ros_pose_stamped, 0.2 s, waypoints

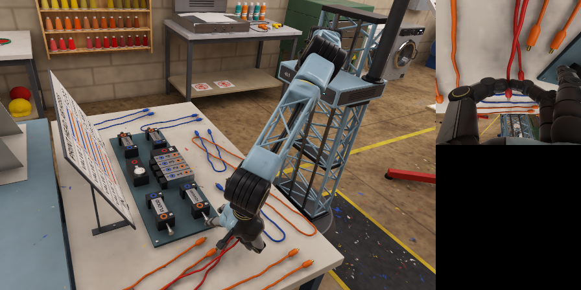R 748 467 40, -23 -24 -94, 34 -93 16, 0, tips 0 -13 157, 30 103 173, 0 10 161, -30 103 173. Base. Camera 1156 931 746, -46 -71 -54, -87 49 8
pose: {position: {x: 0.7485, y: 0.4671, z: 0.0397}, orientation: {x: 0.972, y: 0.162, z: -0.135, w: 0.103}}
gripper: {position: 0.0000}
thumb: {thumb_x: 0.0000, thumb_y: -0.0127, thumb_z: 0.1572}
index: {index_x: 0.0303, index_y: 0.1029, index_z: 0.1731}
middle: {middle_x: 0.0000, middle_y: 0.0095, middle_z: 0.1611}
ring: {ring_x: -0.0303, ring_y: 0.1026, ring_z: 0.1730}
base: {forward: 0.0000, left: 0.0000, turn_left: 0.000}

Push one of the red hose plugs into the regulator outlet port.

pose: {position: {x: 0.7485, y: 0.4663, z: 0.0406}, orientation: {x: 0.972, y: 0.162, z: -0.135, w: 0.103}}
thumb: {thumb_x: 0.0000, thumb_y: -0.0082, thumb_z: 0.1555}
index: {index_x: 0.0303, index_y: 0.1003, index_z: 0.1746}
middle: {middle_x: 0.0000, middle_y: 0.0002, middle_z: 0.1554}
ring: {ring_x: -0.0303, ring_y: 0.0990, ring_z: 0.1744}
